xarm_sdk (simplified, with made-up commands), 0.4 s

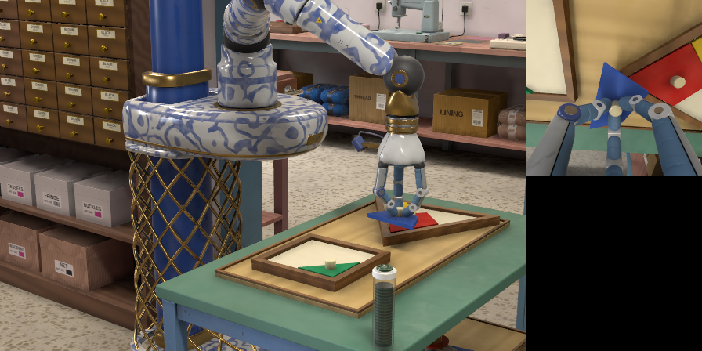R 565 -162 86, 0 -1 -100, 44 90 -1, 12, tips 0 -12 146, 13 8 146, -13 7 146. Base. Camera 1363 -1557 578, -61 75 -26, 78 63 -1
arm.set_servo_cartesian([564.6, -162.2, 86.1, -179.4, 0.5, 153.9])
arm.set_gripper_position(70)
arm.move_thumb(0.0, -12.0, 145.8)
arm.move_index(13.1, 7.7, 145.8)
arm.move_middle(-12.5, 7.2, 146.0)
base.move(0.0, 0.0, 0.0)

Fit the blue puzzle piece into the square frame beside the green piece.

arm.set_servo_cartesian([556.2, -238.8, 86.4, -179.7, 0.7, 121.5])
arm.set_gripper_position(3)
arm.move_thumb(0.0, 3.0, 137.6)
arm.move_index(-6.2, -3.0, 133.4)
arm.move_middle(8.4, -4.8, 132.1)
base.move(-0.1, 0.1, 0.0)
